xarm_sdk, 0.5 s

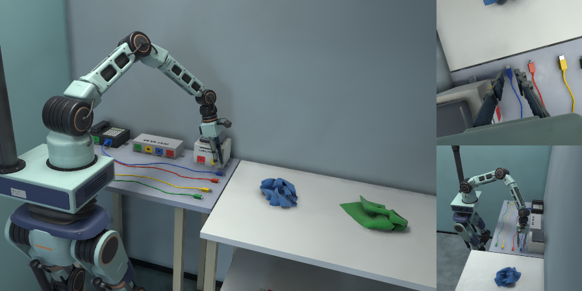R 552 -329 68, 0 -27 -96, -100 -1 0, 30. Base. Camera -880 -702 783, 89 24 -40, 28 -96 7
arm.set_servo_cartesian([551.8, -329.4, 67.9, 179.9, -15.4, -89.5])
arm.set_gripper_position(186)
base.move(0.0, 0.0, 0.0)

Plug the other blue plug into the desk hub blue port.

arm.set_servo_cartesian([553.4, -329.1, 26.8, 180.3, -15.4, -90.1])
base.move(0.1, 0.0, 0.0)
